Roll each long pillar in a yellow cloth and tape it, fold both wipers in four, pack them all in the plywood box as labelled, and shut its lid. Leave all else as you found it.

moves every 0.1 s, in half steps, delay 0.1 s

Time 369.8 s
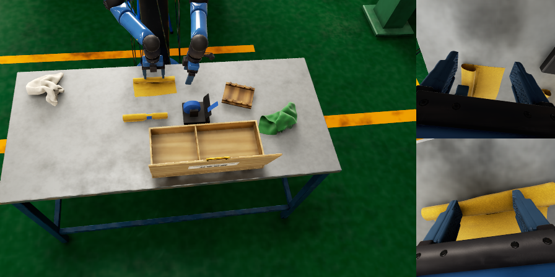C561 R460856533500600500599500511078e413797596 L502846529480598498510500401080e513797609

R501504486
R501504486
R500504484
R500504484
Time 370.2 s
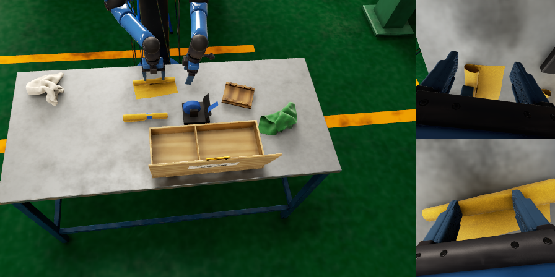C561 R461856530500600500599500511078e414797594 L502846528480598498510500401080e513797609

R501504486
R501504486
R500504484
R500504484
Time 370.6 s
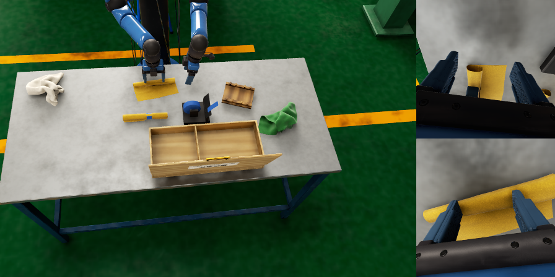C561 R461856527500600500599500511078e416796592 L502846529480598498510500401080e513797609

R502504487
R501504490
hold
hold
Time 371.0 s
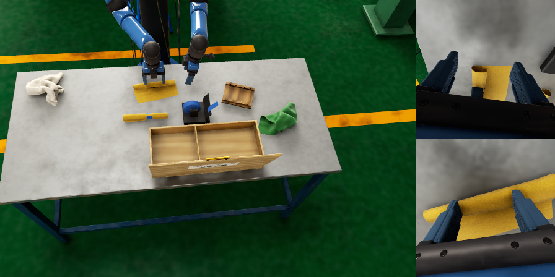C561 R461856524500600500599500511078e417796590 L502846528480598498510500401080e513797609

hold
R500504500504500498500
R500504500507498501500
R501504502512496501500
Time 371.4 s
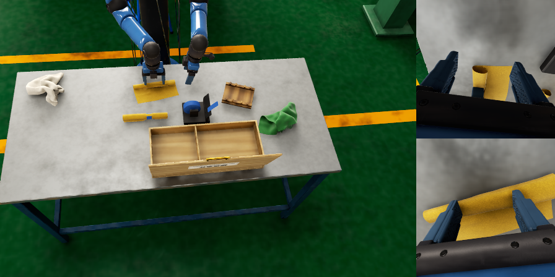C561 R461856524499600503599500511078e417796589 L502846529480598498510500401080e513797609

R501502502516496500500
R498504501517494502500
R501504502519494501500
R499504503519496501500
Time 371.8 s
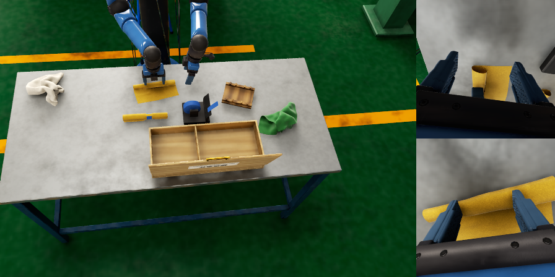C561 R462856524497599515599501515078e420794583 L502846528480598498510500401080e513797609

R499504503519496501500
R500504500519496501500
R500504500519496501500
R500504500519496501500
